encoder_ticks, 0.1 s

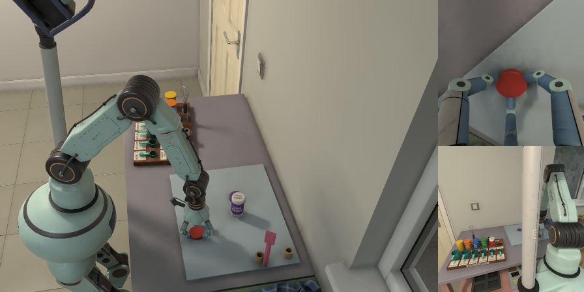R joints 20 31 122 4 22 -47, 381 -143 29, 1 -1 -100, 92 39 0, 47, tips 0 -31 146, 28 16 146, -27 15 146. Torso joints 308. Base. Camera 223 -1117 1344, 17 72 -67, 98 -19 4
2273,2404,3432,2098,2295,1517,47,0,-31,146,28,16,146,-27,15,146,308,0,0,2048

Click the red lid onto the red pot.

2273,2404,3431,2098,2296,1517,32,0,-4,133,-8,-4,124,7,-4,125,308,0,0,2048
